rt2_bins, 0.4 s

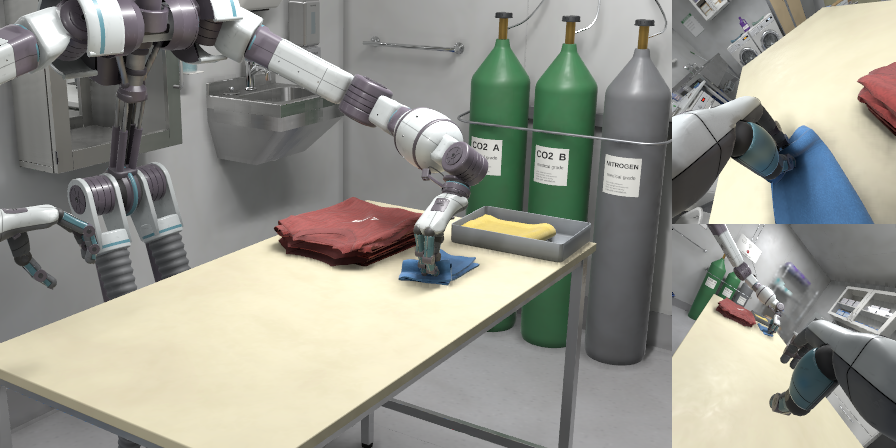R 576 -609 183, 18 46 -87, 30 81 50, 60, tips 21 18 153, 30 98 155, 6 98 155. L 820 174 32, 0 -2 -100, -17 99 -2, 4, tips 25 -41 154, 30 -67 156, 6 -64 154. Base. Camera 2035 -1505 764, -64 71 -29, 74 67 0

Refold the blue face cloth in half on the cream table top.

0 128 128 128 128 128 128 126 128 128 128 128 128 128 128 128 128 128 128 124 128 128 128 255 128 128 128 128 128 128 128 128 128 128 128 128
